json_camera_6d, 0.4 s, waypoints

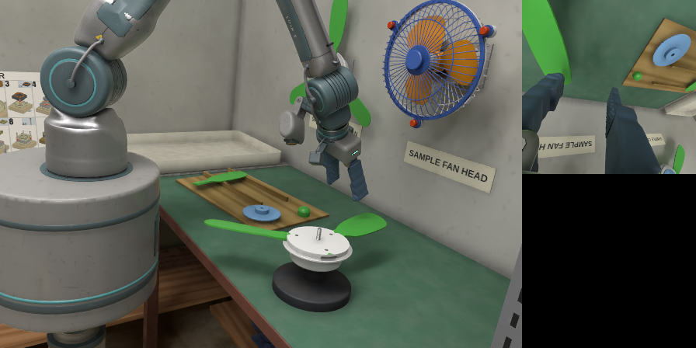R 168 10 1023, 15 67 73, -62 -52 59, 68. Camera 481, 10 -95 -31
{"arm": {"position": [0.168, 0.010, 1.023], "rotation": [-0.774, 0.536, -0.337, -0.617, -0.516, 0.595], "gripper": 0.068}}

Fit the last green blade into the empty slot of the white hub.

{"arm": {"position": [0.081, -0.024, 1.146], "rotation": [-0.756, 0.429, -0.495, -0.651, -0.410, 0.639], "gripper": 0.068}}
